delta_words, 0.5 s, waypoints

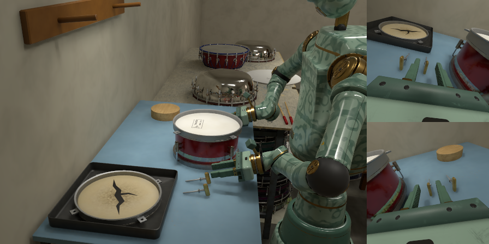R 175 594 1439, -95 29 14, 15 0 99, 40. L 115 594 1008, -95 28 14, 14 -1 99, 40. Base. Camera 649, 1 39 92, 100 -2 0

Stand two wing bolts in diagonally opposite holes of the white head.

R left 19 down 30 away 3 tipaway 0 L left 19 down 30 away 2 tipaway 0 B500501500
